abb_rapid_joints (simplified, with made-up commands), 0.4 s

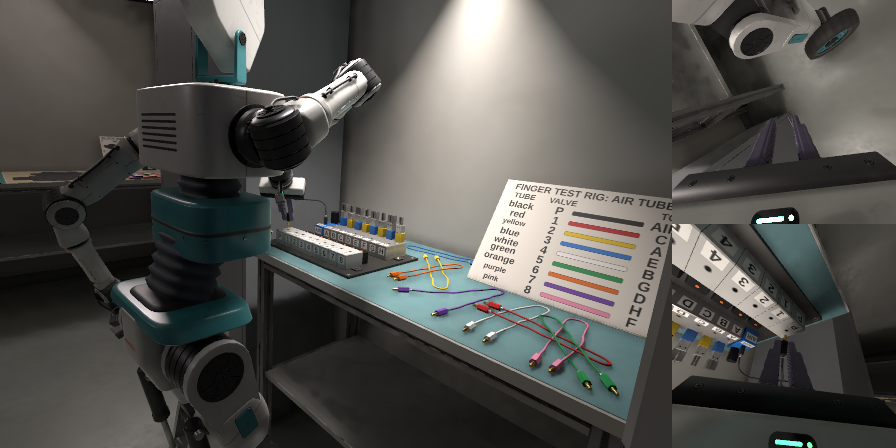R joints 117 -11 -120 111 48 -48 108, 403 177 951, 52 45 -73, -66 75 0, 12. L joints -52 17 11 73 113 -27 -31, 63 372 513, 49 -19 -85, -77 36 -52, 30. Torso joints 376. Base. Camera -382 -810 1207, 70 68 -21, 71 -71 5
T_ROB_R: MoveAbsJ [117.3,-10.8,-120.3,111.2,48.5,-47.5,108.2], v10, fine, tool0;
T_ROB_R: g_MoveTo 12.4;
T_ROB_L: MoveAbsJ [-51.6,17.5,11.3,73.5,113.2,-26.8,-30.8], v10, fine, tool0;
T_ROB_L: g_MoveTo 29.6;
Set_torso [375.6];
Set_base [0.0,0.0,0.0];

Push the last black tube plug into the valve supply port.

T_ROB_R: MoveAbsJ [115.9,-11.1,-120.7,111.4,45.7,-48.8,109.8], v20, fine, tool0;
T_ROB_R: g_MoveTo 0.1;
T_ROB_L: MoveAbsJ [-51.6,17.4,11.3,73.4,113.2,-26.8,-30.8], v10, fine, tool0;
Set_base [-0.1,0.0,0.0];
